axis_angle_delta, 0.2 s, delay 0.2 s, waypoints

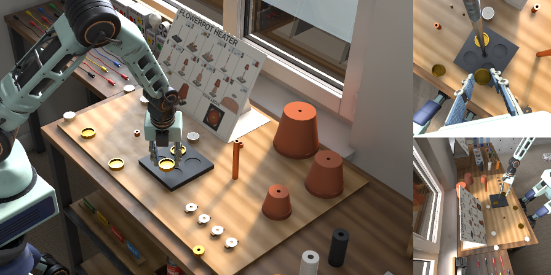R 468 -65 92, 18 18 -97, 69 -73 -1, 45. Base. Camera -378 -1082 1217, 55 56 -62, 71 -70 0

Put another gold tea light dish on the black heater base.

position: 2.1 -0.5 -1.4; rotation: -0.14 -0.83 -0.53 0.7; gripper: 3.8
base: 0.0 0.0 0.0
